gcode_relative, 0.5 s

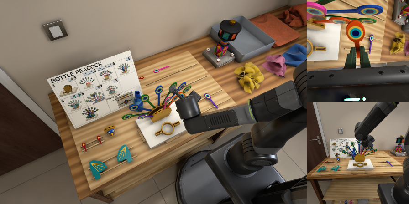R 382 130 206, 39 -48 -79, 19 -79 58, 9. Base. Camera 62 513 944, 46 -27 -85, -48 -88 2

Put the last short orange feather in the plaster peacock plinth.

G91 G1 X25.3 Y134.6 Z5.0 A5.3 B-28.2 C6.9 S0.0
